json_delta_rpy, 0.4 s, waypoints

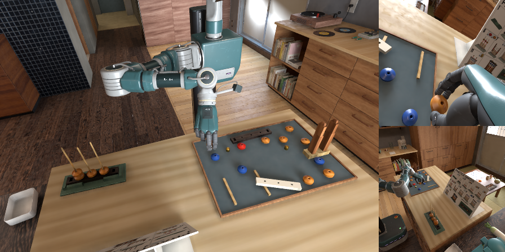R 478 -186 913, 1 1 -100, 92 -38 0, 26, tips 15 27 124, 23 67 125, 6 69 125, -10 42 58, -22 41 52. Base. Camera 980 -398 1444, -74 20 -64, 30 95 -6

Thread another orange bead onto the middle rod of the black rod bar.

{"arm": {"position": {"x": -18.9, "y": -98.1, "z": 37.9}, "rotation": {"roll": -0.1, "pitch": -0.1, "yaw": 0.5}, "grip": 0.11, "thumb": {"thumb_x": 0.7, "thumb_y": 4.6, "thumb_z": -0.9}, "index": {"index_x": 0.1, "index_y": -3.4, "index_z": -1.3}, "middle": {"middle_x": 0.0, "middle_y": -2.4, "middle_z": -0.8}, "ring": {"ring_x": -0.5, "ring_y": -0.3, "ring_z": -0.2}, "little": {"little_x": 0.7, "little_y": -0.9, "little_z": 0.5}}, "base": {"forward": -0.1, "left": -0.1, "turn_left": 0.0}}
